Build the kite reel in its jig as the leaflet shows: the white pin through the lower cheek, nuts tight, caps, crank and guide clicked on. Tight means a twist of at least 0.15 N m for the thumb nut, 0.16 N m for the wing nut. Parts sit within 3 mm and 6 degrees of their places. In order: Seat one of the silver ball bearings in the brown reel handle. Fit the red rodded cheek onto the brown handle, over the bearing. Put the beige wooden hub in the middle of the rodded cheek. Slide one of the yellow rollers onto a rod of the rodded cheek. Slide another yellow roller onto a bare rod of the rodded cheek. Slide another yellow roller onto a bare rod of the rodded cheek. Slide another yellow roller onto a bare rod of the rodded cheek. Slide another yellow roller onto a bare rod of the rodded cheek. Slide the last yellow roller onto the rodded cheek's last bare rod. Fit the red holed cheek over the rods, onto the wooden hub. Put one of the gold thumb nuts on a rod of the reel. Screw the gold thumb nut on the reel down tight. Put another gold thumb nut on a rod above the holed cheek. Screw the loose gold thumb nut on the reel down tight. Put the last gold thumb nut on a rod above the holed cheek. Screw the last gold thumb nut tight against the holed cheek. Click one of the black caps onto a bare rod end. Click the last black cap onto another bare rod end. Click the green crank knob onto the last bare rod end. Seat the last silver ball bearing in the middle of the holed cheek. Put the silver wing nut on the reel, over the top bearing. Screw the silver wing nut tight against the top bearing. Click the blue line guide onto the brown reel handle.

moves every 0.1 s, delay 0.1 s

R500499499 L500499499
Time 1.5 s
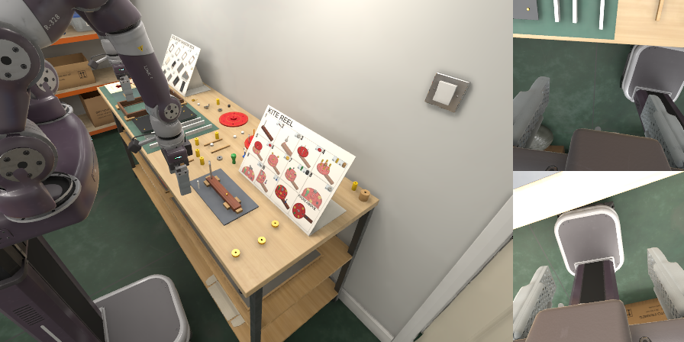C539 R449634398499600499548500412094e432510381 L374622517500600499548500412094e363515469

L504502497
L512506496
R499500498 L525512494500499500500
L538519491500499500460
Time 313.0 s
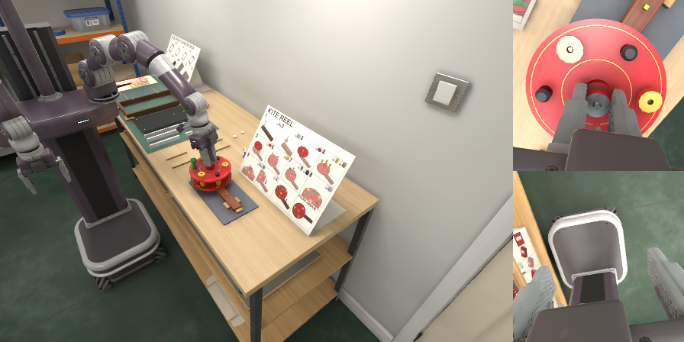C539 R324668432499600501419500441094e305544446 L461663459514599492448500415025e403568494

L499503500
L499505500
L498505500
L499502500
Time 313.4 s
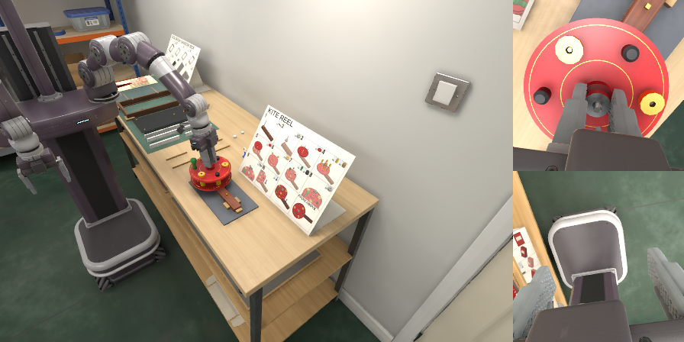C539 R324668432499600501419500441094e305544446 L461665459513599492448500415025e403569493

hold
L499499501
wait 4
L498499501
hold
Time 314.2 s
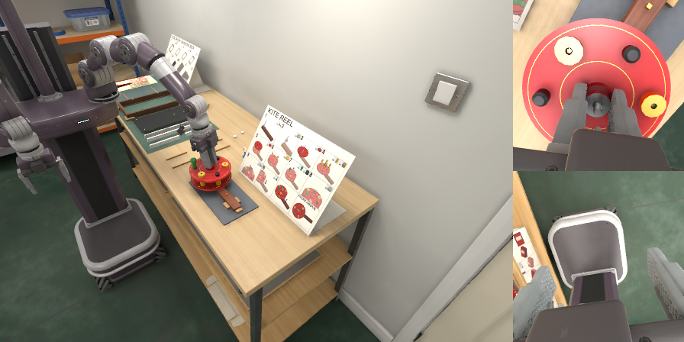C539 R324668432499600501419500441094e305544446 L461665459513599492448500415025e403569493

hold
L498498501500500500514
L498498501500500500510
hold
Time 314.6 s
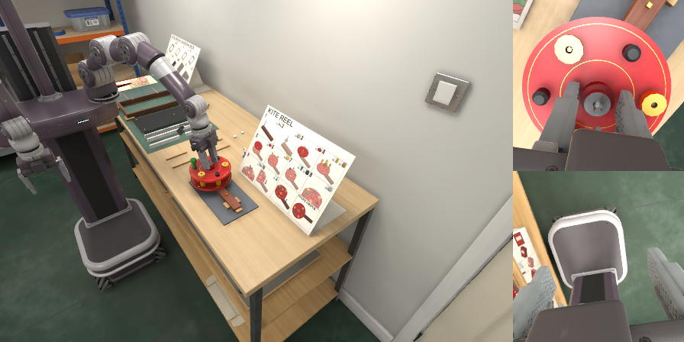C539 R324668432499600501419500441094e305544446 L461665459514599492448500415039e403569494

L499499500
hold
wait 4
L499490500
L499478501
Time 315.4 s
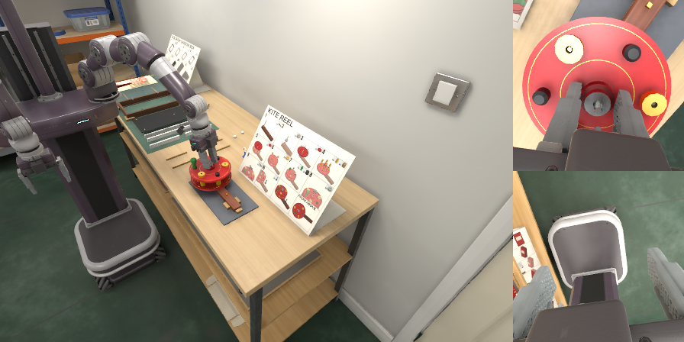C539 R324668432499600501419500441094e305544446 L461665459514599492448500415035e403569494

L498462503500499500500
L497454508500498501500
L494467528500494501500
L492487548501490501500
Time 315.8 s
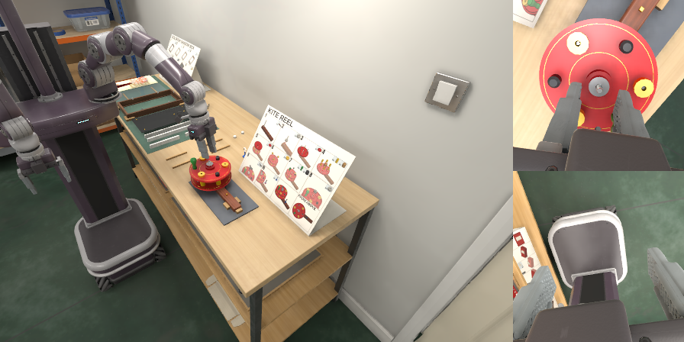C539 R324668432499600501419500441094e305544446 L460651461514599492449500414035e400561496

L490501558501488501500
L489507560501487502500
L489508560501486502500
L489508561501485502500
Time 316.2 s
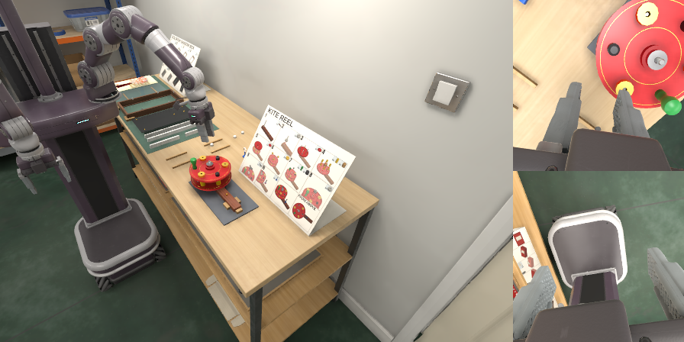C539 R324668433499600501419500441094e305544446 L457650483513599494464499407035e397551508

L488508561501483502500
L488508561501483502500
L489508561501483502500
L489509560501482502500
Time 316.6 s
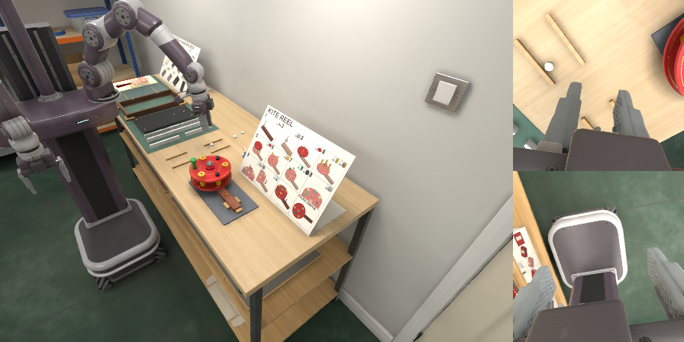C539 R324668432499600501419500441094e305544446 L452654513511599498490499400035e396548523

L489508560501481502500
L488508561501481502500
L488508561501481502500
L489508560501481502500
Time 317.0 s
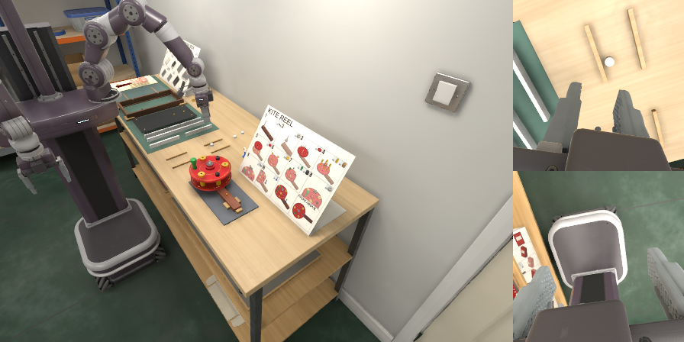C539 R324668432499600501419500441094e305544446 L447658538509600500518499402035e396548536

L488508561501481502500
L488508561500482502500
L488508560500482502500
L489508560500482502500
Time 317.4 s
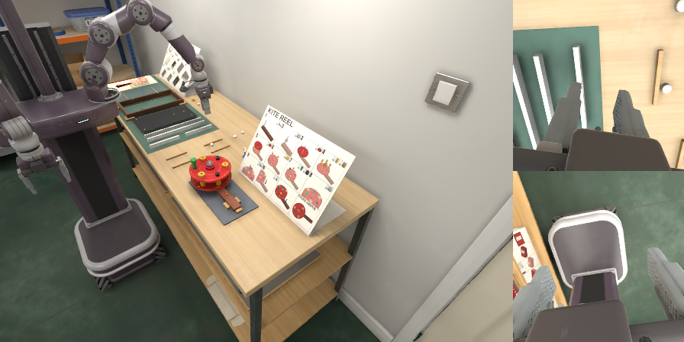C539 R324668432499600501419500441094e305544446 L443661561505600501541499409035e396551547

L489508560500483501500
L488508561500483501500
L488508560501484501500
L489508560501485501500
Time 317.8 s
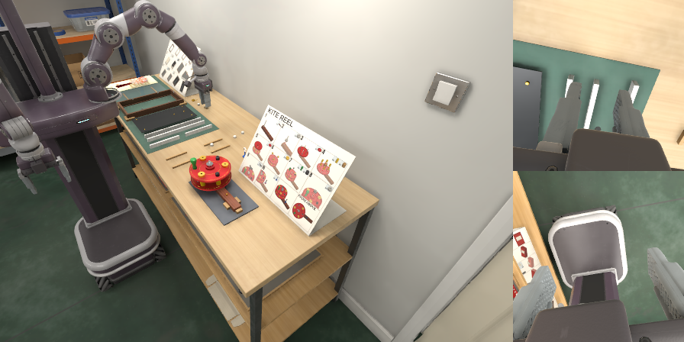C539 R324668433499600501419500441094e305544446 L438666590503600501566499425035e395559565

L489508559500486501500
L489508558500487501500
L491509550500490501500
L492510540501492500500
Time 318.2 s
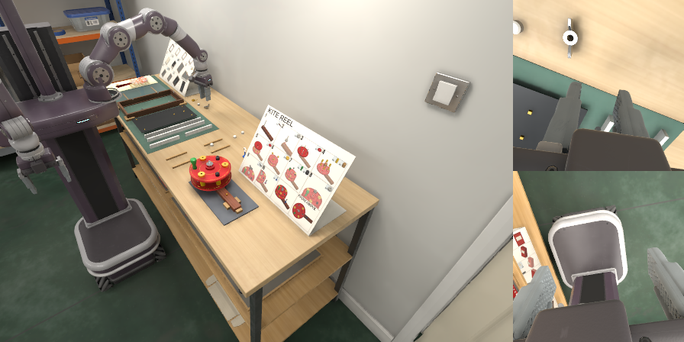C539 R324668433499600501419500441094e305544446 L433669615500600500579499439035e394569579

L495511525501495500500
L497510511501497500500
L499506503
hold
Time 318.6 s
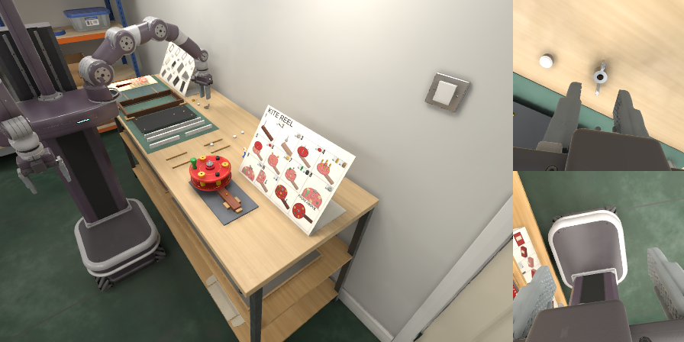C539 R324668433499600500419500441094e305544446 L432674624500600500583500445035e393574583

hold
hold
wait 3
L500499499
hold
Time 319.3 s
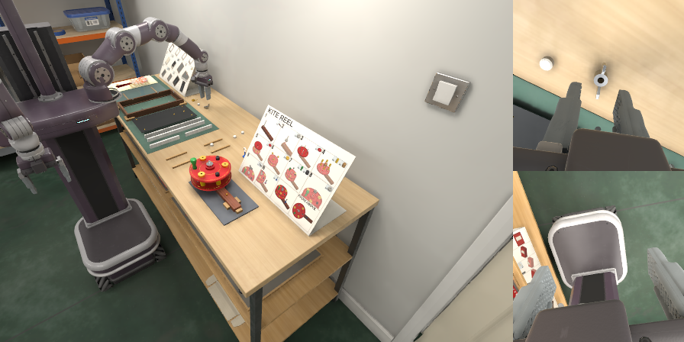C539 R324668433499600500419499441094e305544446 L432674624500600500583500445035e393575583

hold
hold
L499507498500501500500
L499517496
L500525497500501500500
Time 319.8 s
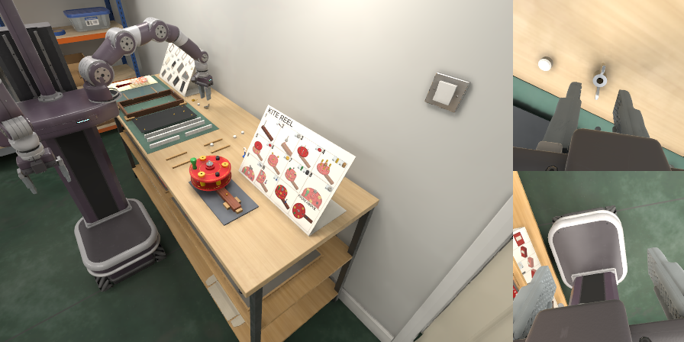C539 R324668433499600500419500441094e305544446 L432677623500600500583500444035e394577583

L500528498
L499523499
L499514500
L499505500
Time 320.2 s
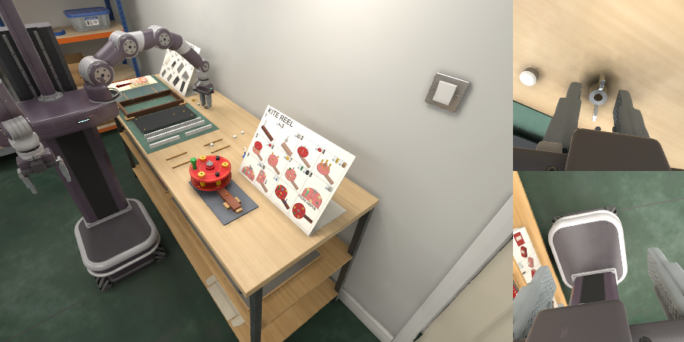C539 R324668433499600500419499441094e305544446 L432688623500600500583500444035e396585585

L499501499
hold
L499499499500500500465
hold
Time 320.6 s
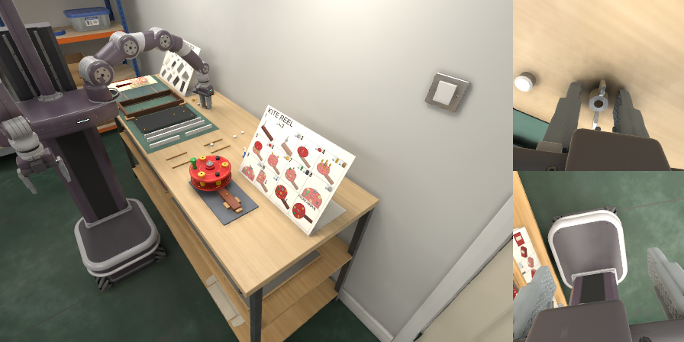C539 R324668433499600500419500441094e305544446 L432689623500600500583500444032e396585585

hold
hold
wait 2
L500489500
L500478499
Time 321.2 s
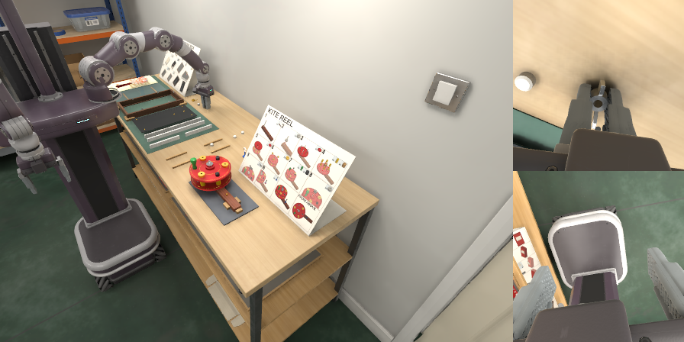C539 R324668433499600500419499441094e305544446 L432689623500600500583500444017e396585585

L499465492
L498457482500501500500
L497464465500503500500
L496477449499504501500
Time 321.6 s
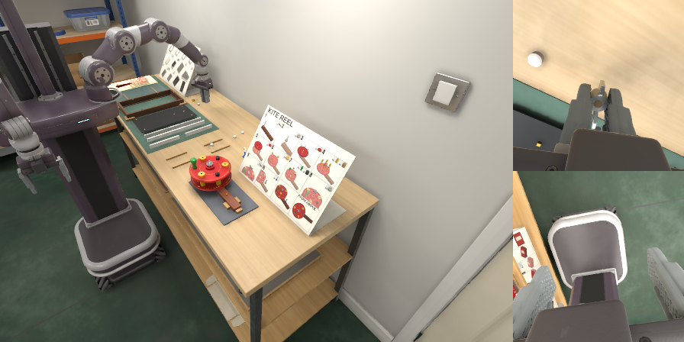C539 R324668433499600500419499441094e305544446 L432673617501600501582500443017e393568578

L496484441499504501500
L496486439499504501500
L495486439499505500500
L495486440499505500500
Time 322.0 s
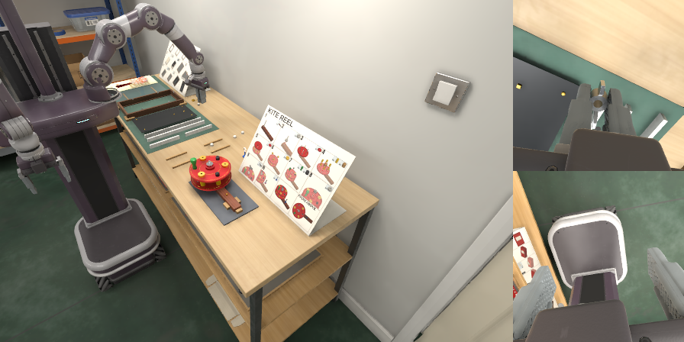C539 R324668433499600500419499441094e305544446 L431667596500600501579501438017e393558567

L496486440498505500500
L496486440498505501500
L495486440499506501500
L495486440499506500500
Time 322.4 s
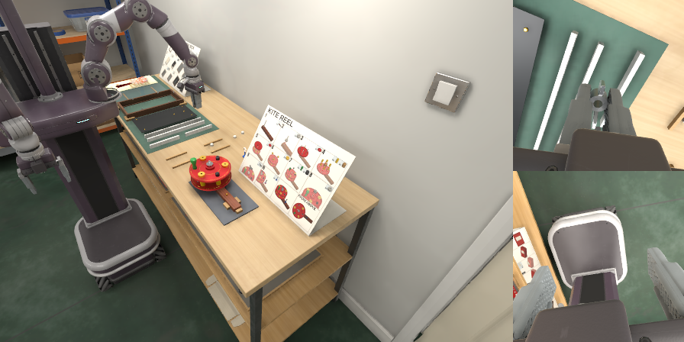C539 R324668433499600500419499441094e305544446 L429661570500600501574500433017e391548552

L496486439498505500500
L496486440498505500500
L495486441499504500500
L495486443499504500500
